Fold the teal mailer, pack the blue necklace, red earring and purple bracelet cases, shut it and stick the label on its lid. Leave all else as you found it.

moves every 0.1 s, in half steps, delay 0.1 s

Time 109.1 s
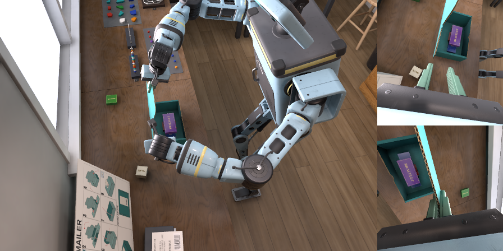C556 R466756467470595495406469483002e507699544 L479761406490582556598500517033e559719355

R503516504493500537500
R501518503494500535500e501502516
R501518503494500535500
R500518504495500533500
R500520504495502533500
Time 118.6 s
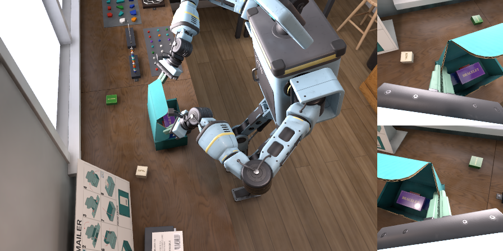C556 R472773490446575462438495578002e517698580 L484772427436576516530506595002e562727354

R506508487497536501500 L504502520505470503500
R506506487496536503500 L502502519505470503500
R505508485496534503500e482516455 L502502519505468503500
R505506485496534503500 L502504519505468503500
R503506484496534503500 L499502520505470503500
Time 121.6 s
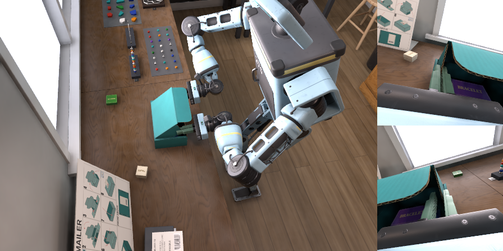C556 R490788487403518484484501599016e514737555 L495786436403517483483499599002e558752373

R513490546526484484500e521482593
R507490548527482482533e522472591
R505486549529484483500
R501486547531484482500
R497474534531484482500
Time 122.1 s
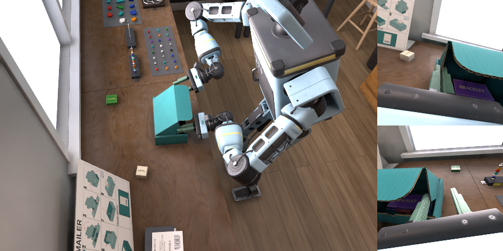C556 R493784497411537474466483592053e519732576 L496786438402517487487499599003e558752373

R489468528531486482500
R483464525533486483500e501418525
R482458522535486484500e500412518
R483458521535488484504e501414512
R483458521535488484500e504416506
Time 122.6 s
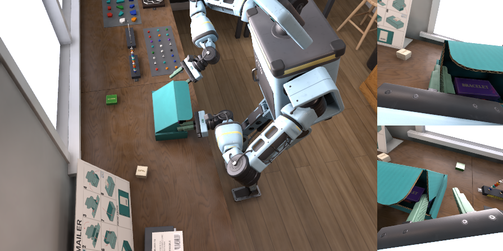C556 R490774498423557470446468578056e518713583 L496786441402518489488495599004e558753374

R482460518535488484500
R492464494529482481500
R495472475527480482500
R495476464525474486500
R500480455521470488500
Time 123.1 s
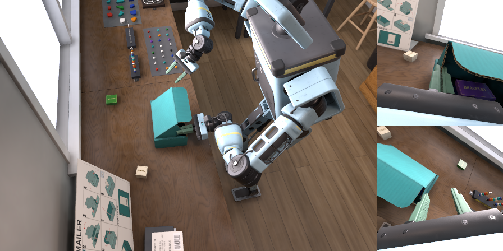C556 R488765497438575477429458557049e518693581 L495787436403517484483499599002e558752373

R503486448519470489500e489454450
R507492441517470488500
R509494437517470488500
R509496437517468488500
R509496437519468489500
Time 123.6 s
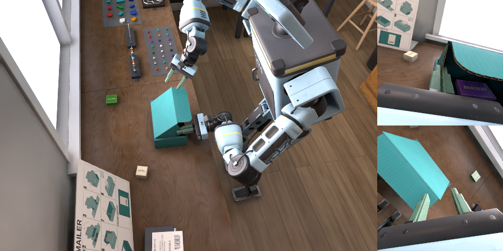C556 R489762482453585475412460526049e515683567 L495787436403517483483499599002e559752373

R510498438519470489500
R510498438517470488500e493488434
R509508442517468488500e493498434
R507518445519468489500e491512433
R504518460513478491500e493512450
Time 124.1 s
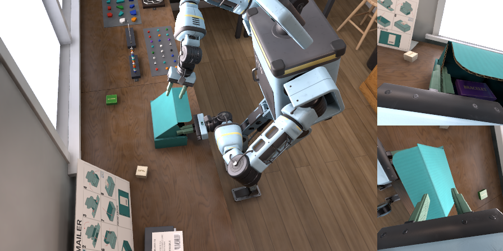C556 R492763465470593479406468492049e512679549 L495787436403517483483499599002e558752373

R502508483506490496500
R501504498
hold
hold
R503506504
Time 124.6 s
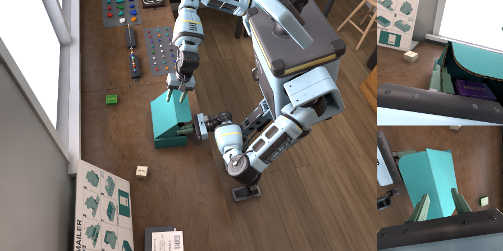C556 R492765461474595482406471484049e511681542 L495787436403517483483499599002e558752373

R507516508 L501502498501500498514
R511522510500502500500 L502502501
R513522509 L502502505
R512516508 L518496504502500501500
L540492500502502501484
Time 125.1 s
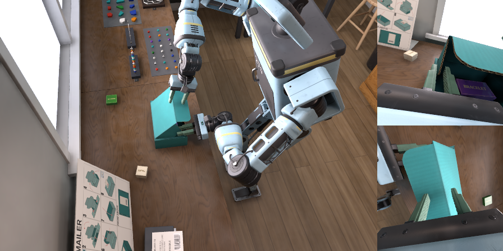C556 R495769463474595482406471485049e511682543 L496787436403517483483499599016e559753373

R501504503 L547490485497506492500
L536492464490510479500e520462445
L522492451487514471500e519440434
L516492450486516469500
L502494454485516468500
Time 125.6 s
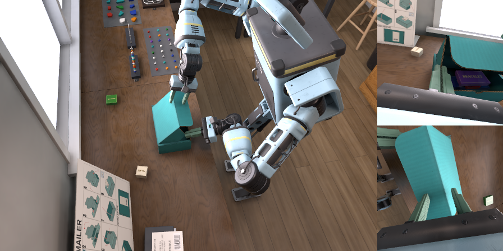C556 R495770464474595482406471485049e511683543 L505785429406532491493507599003e563746363

R499500502500500500500 L485496462484516470500
L467500468484516470500
L454502475483516467500
L446500478483516467500e479432494
L445498480485518468500e476434499
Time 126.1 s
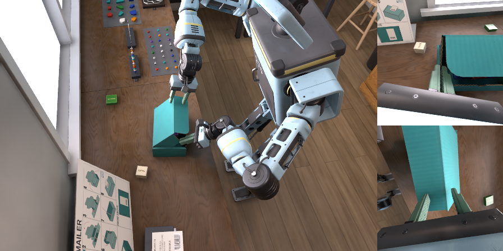C556 R495770464474595482405471485049e511683544 L498784421418557499512519597004e566730353

L445498480484518470500e472438506
L447500481484516470500
L458498486489512477500
L480500495
hold
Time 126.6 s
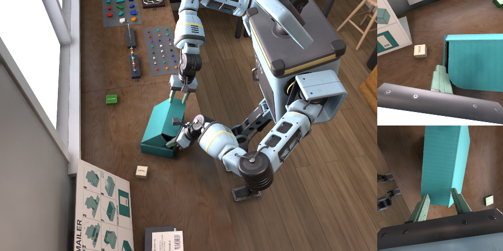C556 R495770464474595482405471485049e511683544 L486784417435576501531525592000e559715354

hold
L480500495493506488500
R503500499 L462500492487512476500
L454502498487516471500
L457506506489520472500
